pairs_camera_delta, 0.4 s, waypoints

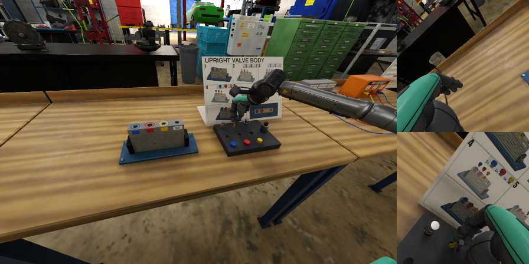R 160 -52 586, -5 77 63, -24 -62 74, 2, tips 15 37 124, 23 53 125, 6 55 125, -10 41 58, -21 40 53. L -397 -83 204, -5 77 63, 25 62 -74, 96, tips 15 12 123, 21 -106 124, 4 -106 125, -13 -107 122, -28 -104 102. Base. Head -15 28. Camera 385, 5 -77 -63

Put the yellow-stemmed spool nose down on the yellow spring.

R: position x=-2 y=-24 z=-22 grip=-2 thumb thumb_x=+1 thumb_y=+14 thumb_z=-5 index index_x=-2 index_y=-7 index_z=-3 middle middle_x=+0 middle_y=-7 middle_z=-4 ring ring_x=+0 ring_y=+1 ring_z=-2 little little_x=+0 little_y=+1 little_z=-1 | base forward=+0 left=+0 turn_left=+0.0
